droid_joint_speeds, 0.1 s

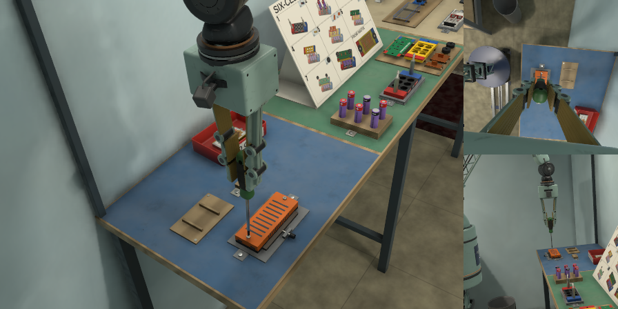R joints -11 31 127 -3 22 -73, 605 109 202, -1 -2 -100, 100 -4 -1, 30. Torso joints 220. Base. Camera 186 601 771, 52 -58 -63, -78 -61 -8

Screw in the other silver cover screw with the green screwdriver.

[0.04, -0.01, 0.01, 0.12, -0.04, -1.69, 1.00, 0.000, 0.000, 0.000, 0.00]
